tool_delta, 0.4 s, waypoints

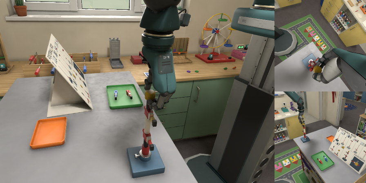R 44 227 414, -25 80 54, 33 60 -73, 24, tips 15 26 124, 23 65 125, 6 66 125. Base. Camera 1282, 2 47 88, 100 -4 0

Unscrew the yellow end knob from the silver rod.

R504500500500438418486t502515497i499492498m500496498 B500500500
